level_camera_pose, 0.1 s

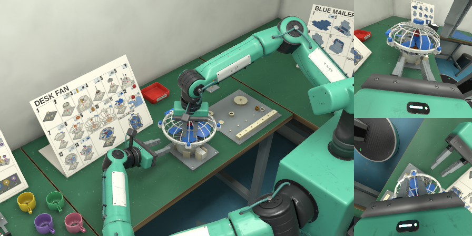R 58 988 1063, 0 100 0, -100 0 4, 22. L -39 1066 1078, 71 27 65, 68 0 -73, 44. Base. Camera 1168, 1 65 76, 100 -1 0
R514747516500600500400500504022 L490766519571527565568500427044 B500500500

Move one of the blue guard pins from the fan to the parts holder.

R514752515500600500400500504022 L490766520571527565568500427044
